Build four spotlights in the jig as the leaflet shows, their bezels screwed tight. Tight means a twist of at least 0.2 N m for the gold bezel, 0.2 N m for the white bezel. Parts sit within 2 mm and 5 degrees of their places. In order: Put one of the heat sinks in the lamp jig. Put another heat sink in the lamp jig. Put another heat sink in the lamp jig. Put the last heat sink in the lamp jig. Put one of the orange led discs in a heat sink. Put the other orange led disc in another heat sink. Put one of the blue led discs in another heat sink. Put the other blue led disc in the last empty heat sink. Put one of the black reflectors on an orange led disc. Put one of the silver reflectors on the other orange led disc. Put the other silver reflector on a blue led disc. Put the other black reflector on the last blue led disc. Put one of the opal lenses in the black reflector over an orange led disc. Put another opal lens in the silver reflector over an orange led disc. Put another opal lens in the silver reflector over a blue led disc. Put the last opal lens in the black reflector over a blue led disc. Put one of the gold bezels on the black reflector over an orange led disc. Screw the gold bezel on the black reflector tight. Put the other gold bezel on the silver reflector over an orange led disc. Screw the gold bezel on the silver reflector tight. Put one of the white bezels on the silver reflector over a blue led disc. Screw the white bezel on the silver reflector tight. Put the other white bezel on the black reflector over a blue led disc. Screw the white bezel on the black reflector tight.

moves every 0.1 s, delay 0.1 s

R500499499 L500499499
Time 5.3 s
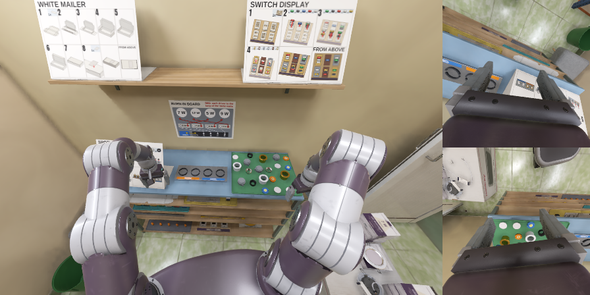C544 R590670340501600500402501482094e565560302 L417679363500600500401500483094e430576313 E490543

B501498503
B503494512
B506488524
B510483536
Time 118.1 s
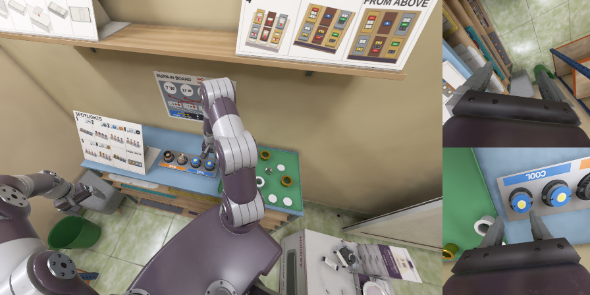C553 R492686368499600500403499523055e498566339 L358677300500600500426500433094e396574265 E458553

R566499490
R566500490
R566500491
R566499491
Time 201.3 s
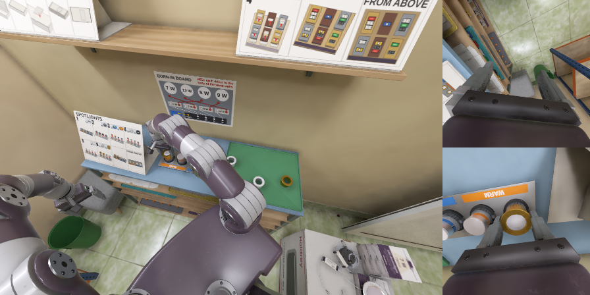C553 R421693380500600500403500526057e461598338 L358677300500600500426500433094e396574265 E458553

R501500499501520500500
R501500500500516500500
hold
R501500500500504500500
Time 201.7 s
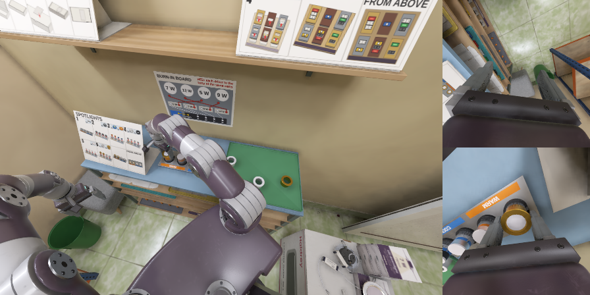C553 R421693380500600500417500555057e461598337 L358677300500600500426500433094e396574265 E458553

hold
hold
R501500500500501500515
hold
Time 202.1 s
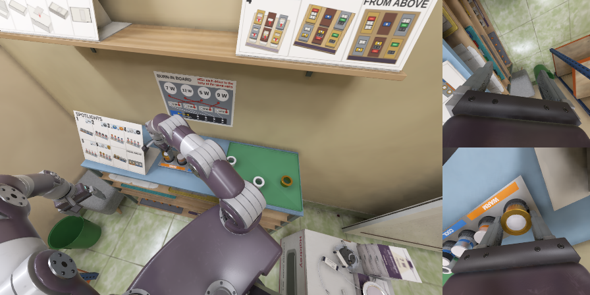C553 R421693380500600500417500556057e461598337 L358677300500600500426500433094e396574265 E458553

hold
hold
R501497499
R501494498
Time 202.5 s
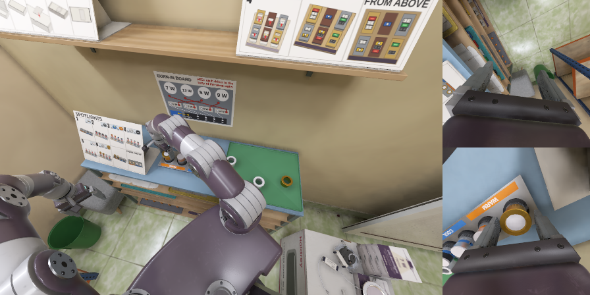C553 R421693380500600500418500557072e461598337 L358677300500600500426500433094e396574264 E458553

R501490499
R501486499
R502482499
R506484498
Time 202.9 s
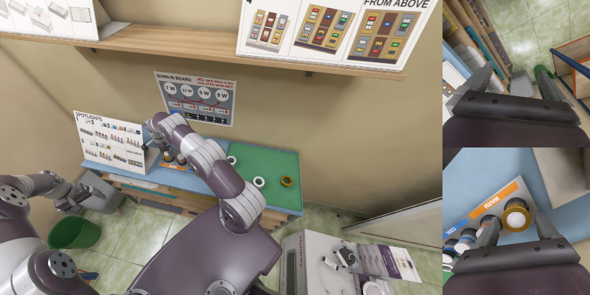C553 R421689380500600501418500557072e462594336 L358677300500600500426500433094e396574265 E458553

R513488496
R525492494
R535493492
R546495489
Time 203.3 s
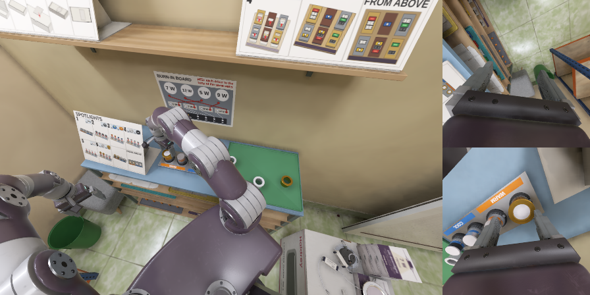C553 R427685379500600501418499557072e465588336 L358677300500600500426500433094e396574265 E458553

R554496486
R561498485
R565499484
R566500484
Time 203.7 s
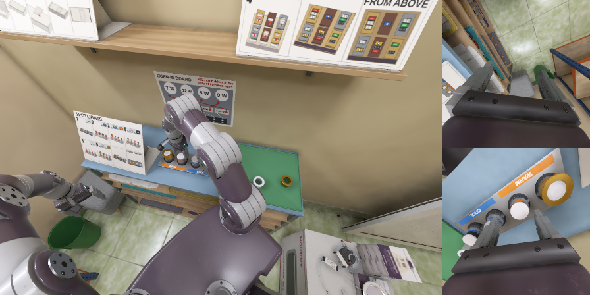C553 R451683373499600501418499557072e479572334 L358677300500600500426500433094e396574265 E458553

R566500484
R566500484
R567500483
R567500483
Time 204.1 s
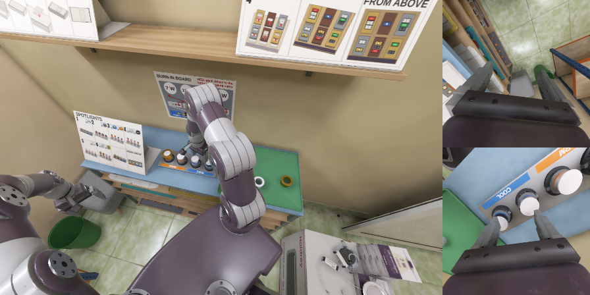C553 R475684367499600501418499557072e490567334 L358677300500600500426500433094e396574265 E458553

R566500483
R566500484
R566500484
R566500484
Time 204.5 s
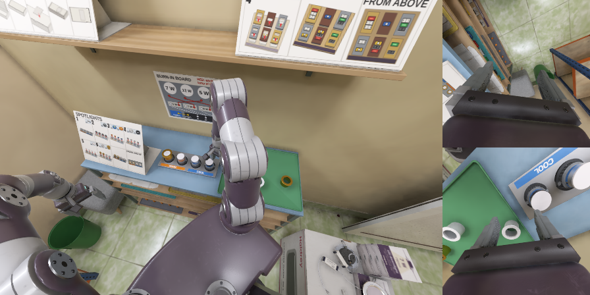C553 R502684360499600501418499557072e506563333 L358677300500600500426500433094e395574265 E458553

R566500483
R566500484
R566500484499499499500
R566500484e545500496 Le500502500
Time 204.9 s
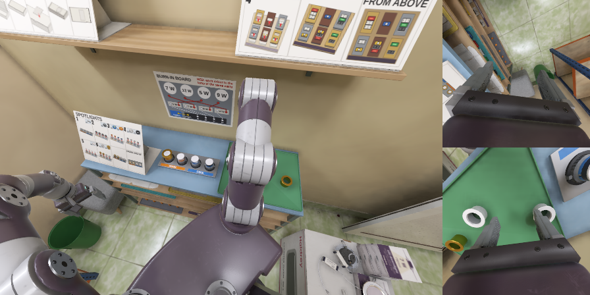C553 R529684354499600501418499557072e524561330 L358677300500600500426500433094e395574265 E458553

R566500484e544501493
R566501483e542504488
R566500483e539507485
R563500484e536507485
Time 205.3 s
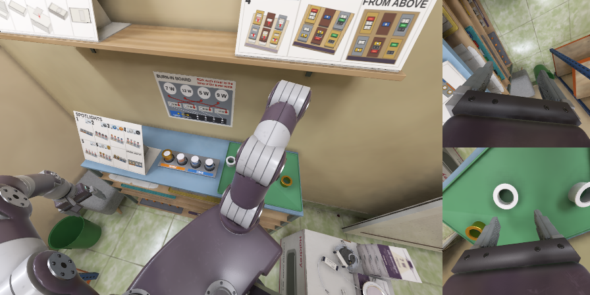C553 R559685346499600500417499556072e547563325 L358677300500600500426500433094e395574265 E458553

R559500486e532508486
R550501488e526509488
R541503490e521509491
R531505492e517509494
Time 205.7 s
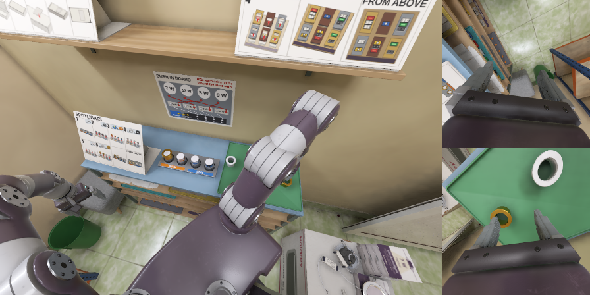C553 R579685341499600500417499556072e556565321 L358677301500600500426500433094e395574265 E458553

R521507494500500499500e513509497
R513509497e510510500
R506509498e506508502
R503508498e504506502
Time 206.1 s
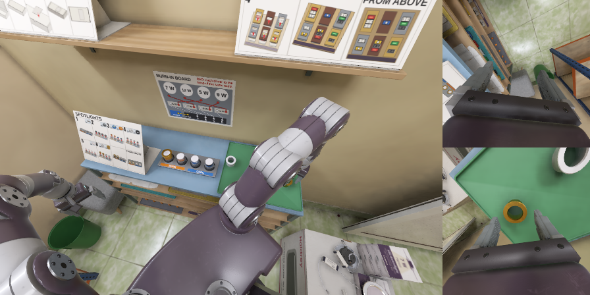C553 R588688339499600500417500556072e562569319 L358676301500600500426500433094e395574265 E458553

R501508498e503506503
R500505499e502504502
R500503499e501502502
hold
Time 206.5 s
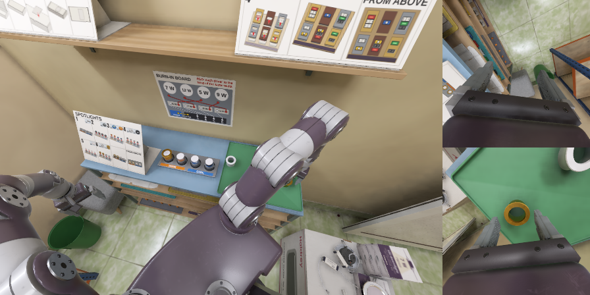C553 R589691339500600500417500556072e564572320 L358676301500600500426500433094e395574265 E458553

hold
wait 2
R499499499
R498499499
hold
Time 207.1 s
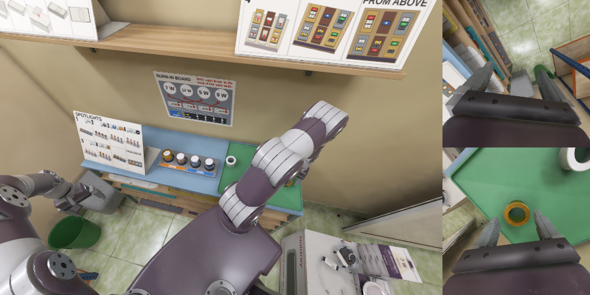C553 R589692339500600500417500556072e564572321 L358677301500600500426500433094e395574265 E458553

hold
hold
R500504498
R500510499
R500513499
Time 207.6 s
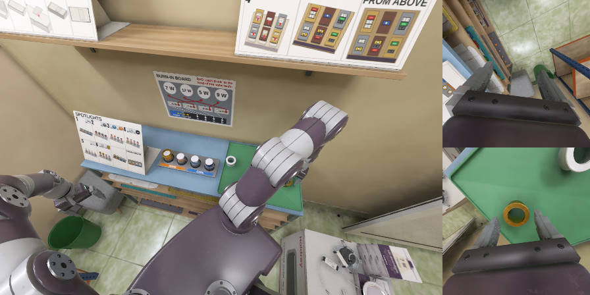C553 R589693338500600500417500556072e565574321 L358677301500600500426500433094e395574265 E458553

R500514500501500500500
R500510499
R499506499500500500478
R500502499
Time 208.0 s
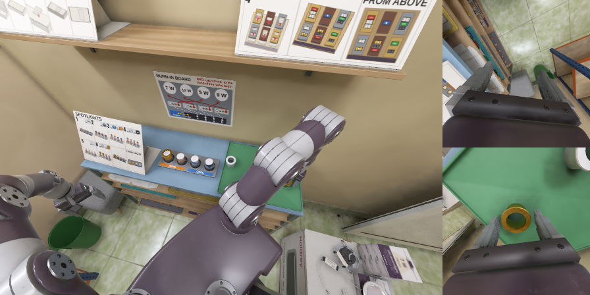C553 R589698339500600500417500556072e566578322 L358677301500600500426500433094e395574265 E458553

hold
hold
R500498499
R500492499
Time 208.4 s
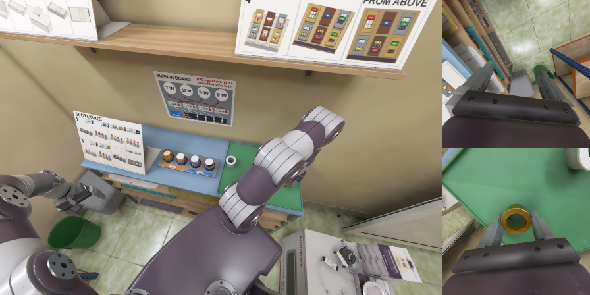C553 R589699339500600500417500556059e567578322 L358677301500600500426500433094e395574265 E458553

R499483499501499500500
R494471500501494500500
R486464501500487500500
R475465505500477500500
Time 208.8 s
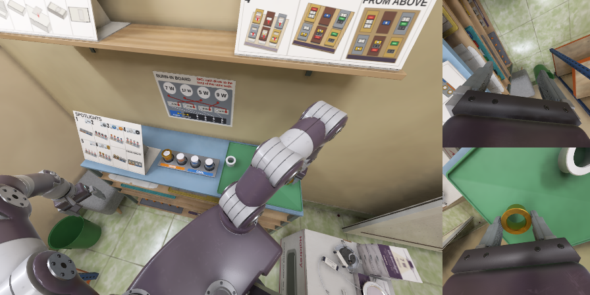C553 R586689339500600501412500548059e561569320 L357677301500600500426500433094e395574265 E458553

R464471508500470500500
R453479510499466501500
R443486512499465501500
R437492514500465501500
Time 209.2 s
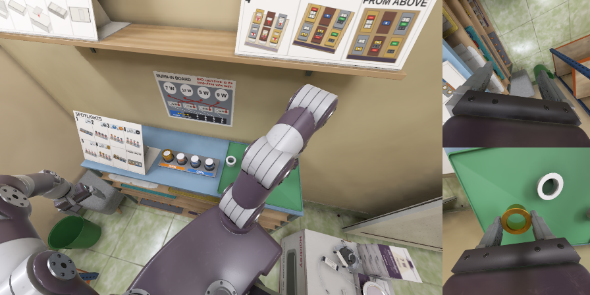C553 R571680343501600500401501511059e552561321 L358677301500600500426500433094e395574265 E458553

R433496514500466501500
R431497514500466501500
R431498514500465502500
R431498514500465502500
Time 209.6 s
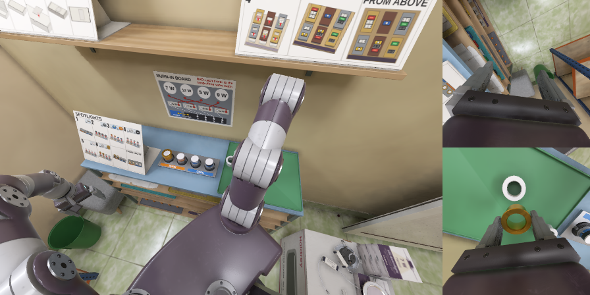C553 R540678351502600500410501456059e530556327 L358677301500600500426500433094e396574265 E458553

R432498515500465502500
R431497515500465502500
R431497515500466502500
R431497515500466502500
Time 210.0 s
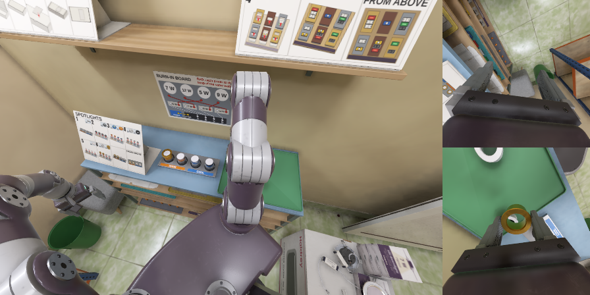C553 R516677357502600500437501422059e517556329 L358677301500600500426500433094e396574265 E458553

R431498515500465502500
R431498515500465502500
R431498515500465502500
R431498515500466502500
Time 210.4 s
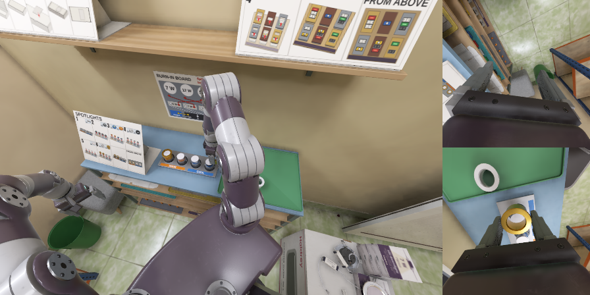C553 R488677364502600500482500402059e500559331 L358677300500600500426500433094e396574265 E458553

R432498515500466502500
R435498514500465501500
R440498513500465501500
R449499511500465502500
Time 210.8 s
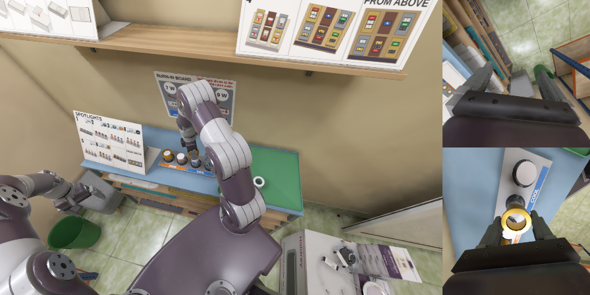C553 R458676371502600500537499407059e481567333 L358677300500600500426500433094e396574264 E458553

R458500509501466502500
R469501506501471502500
R479503504500478501500
R488504502500486501500
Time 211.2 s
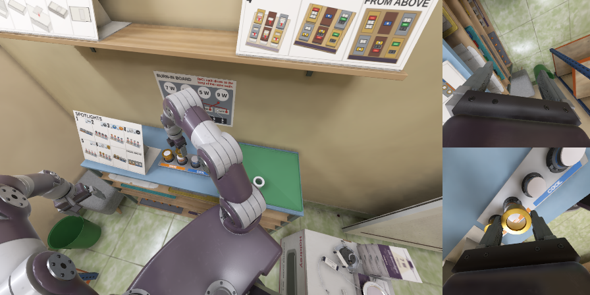C553 R444677375501600500571500430059e475572334 L358677300500600500426500433094e396574264 E458553

R494504501500493500500
R498505500500497500500
R500506499
R501506499
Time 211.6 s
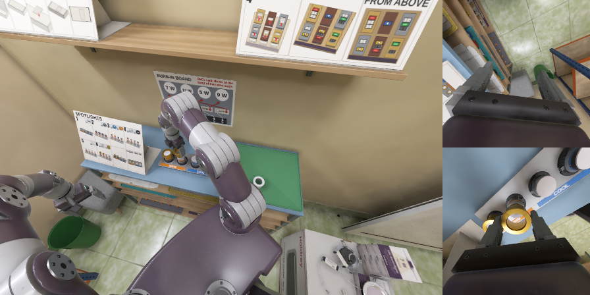C553 R442679375500600500576500435059e473575334 L358677300500600500426500433094e396574264 E458553

R501503499
hold
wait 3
R501499500
hold
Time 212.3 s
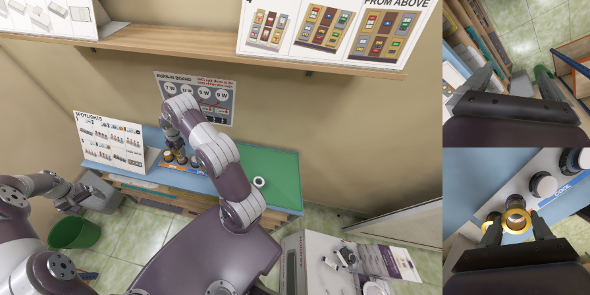C553 R442680375500600500576500435059e473575335 L358677300500600500426500433094e396574264 E458553

hold
R501499499
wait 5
R501501500
R500503500
R500504500
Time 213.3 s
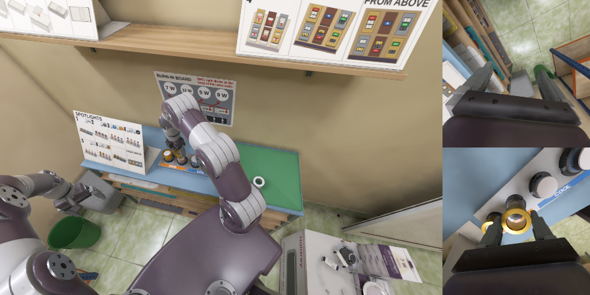C553 R442681375500600500576500435059e473576335 L358677300500600500426500433094e396574264 E458553

R500505499
R501505499
R501505499
R501505499
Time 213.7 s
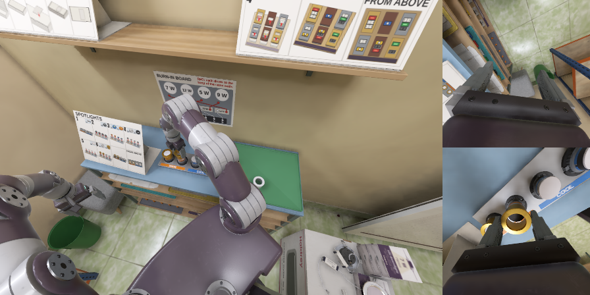C553 R442683375500600500576500435059e472577336 L358677300500600500426500433094e396574264 E458553

R500505499
R500505500
R500505500
R501505499
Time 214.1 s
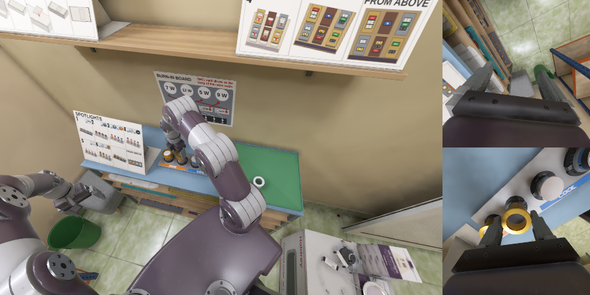C553 R442685375500600500576499435059e472579336 L358677300500600500426500433094e396574264 E458553

R501504499
R501504499
R501505499
R501505499
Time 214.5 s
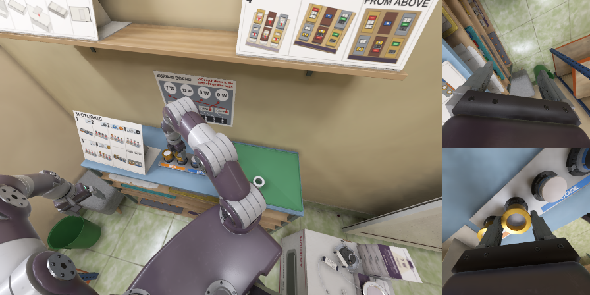C553 R442688375500600500576500435059e471581337 L358677300500600500426500433094e396574264 E458553

R501505499
R501505499
R501504499
hold
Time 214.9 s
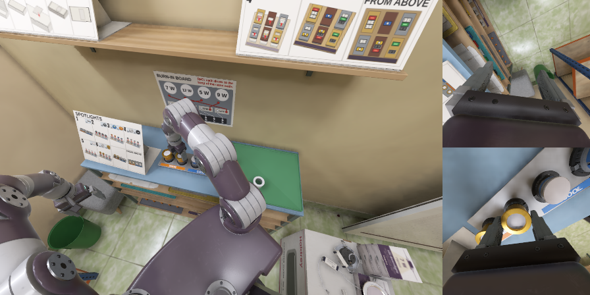C553 R442690375500600500576500435059e471582337 L358677300500600500426500433094e396574264 E458553

R500502500
R500502500500500500500
hold
hold
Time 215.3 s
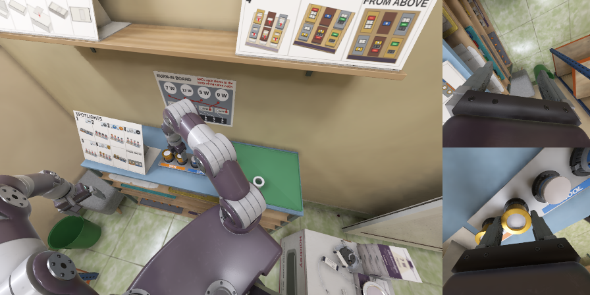C553 R442690376500600500576500435059e471583338 L358677301500600500426500433094e396574265 E458553

R501502500500512500500
R501502500500527500500
R501502499500541500500
R501502499500550500500
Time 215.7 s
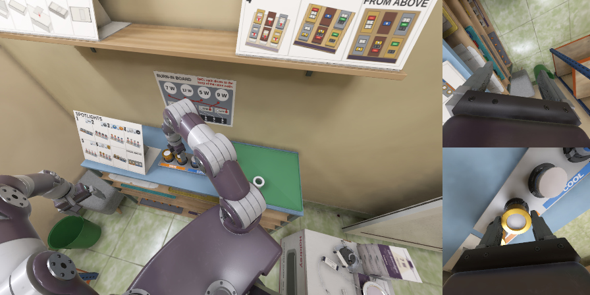C553 R442690376500600500550500413059e471582338 L358677301500600500426500433094e396574265 E458553

R501502499500555500500
R501502500500557500500
R501502500500557500500
R501502500500557500500
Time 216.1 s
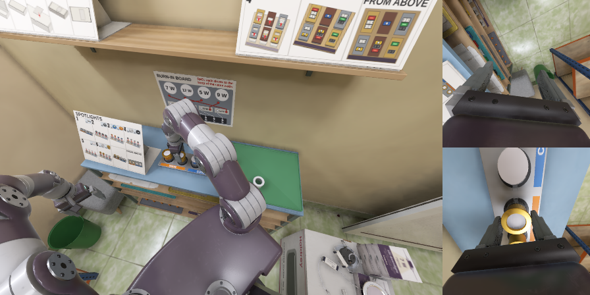C553 R442690376500600500482500402059e471583338 L358677301500600500426500433094e396574265 E458553

R501502500500557500500
R501502500500557500500
R501502500500556500500
R501502500500556500500
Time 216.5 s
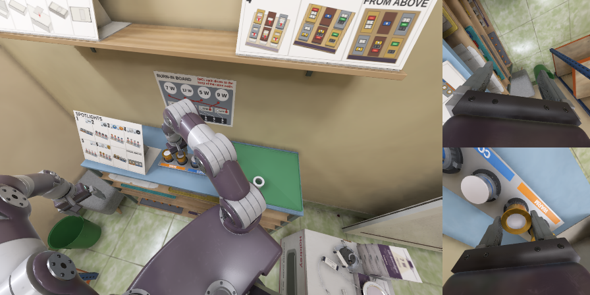C553 R442691376500600500411500455059e471583338 L358677301500600500426500433094e396574265 E458553

R501502500500557500500
R501502500500557500500
R501502500500557499500
R502502500500556499500
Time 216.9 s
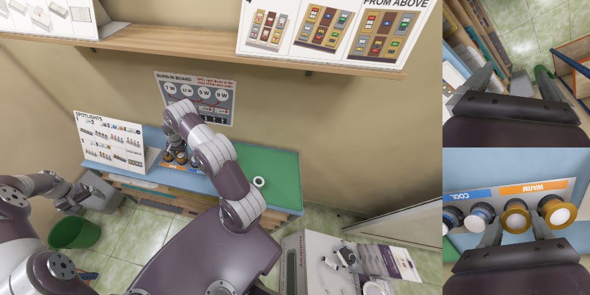C553 R442691375500600500406500534059e471583338 L358677301500600500426500433094e396574265 E458553

R502502500501556500500
R502502500501557500500
R502502500500557500500
R502502500500557500500
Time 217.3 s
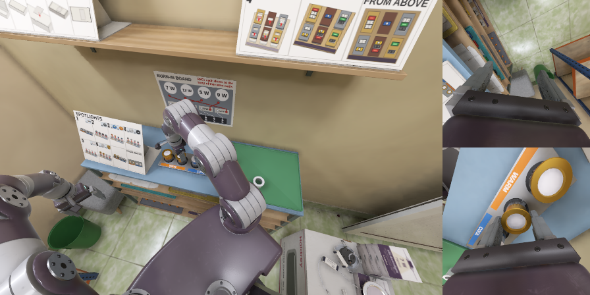C553 R442691376500600501451500587059e471583338 L358677301500600500426500433094e396574265 E458553

R502502500500557500500
R502502500500555500500
R502502500500546500500
R502502499500535499514
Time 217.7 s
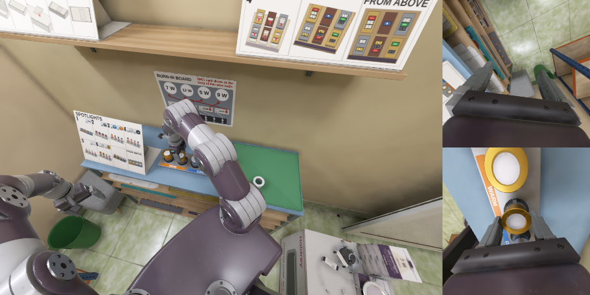C553 R442691376500600500534500594059e471583338 L358677301500600500426500433094e396574265 E458553

R502502499500520499510
hold
hold
R500499499500498500500
